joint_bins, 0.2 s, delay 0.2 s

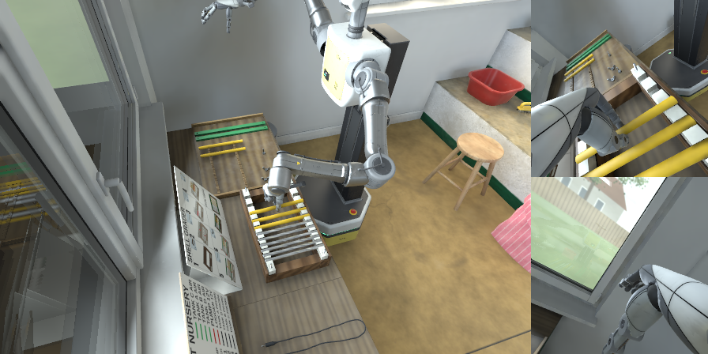R joints -12 128 29 112 -102 43 -115, 589 -353 493, 43 0 -90, 89 -15 43, 104, tips 9 -10 133, 25 112 135, 7 113 135, -11 113 131. L joints 24 66 -21 99 93 -86 -63, 537 459 86, -2 21 -98, -4 98 21, 3, tips 16 -37 134, 17 -64 136, 7 -49 68, -11 -47 60. Torso joints 730. Base. Camera 810 1207 1101, -20 -66 -73, -96 28 0

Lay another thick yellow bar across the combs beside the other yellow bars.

128 128 128 128 128 128 128 255 128 128 128 128 128 128 128 128 128 128 128 128 125 128 129 130 126 131 127 0 128 128 128 128 128 128 128 128 128 128 128 128 128 128 128 128
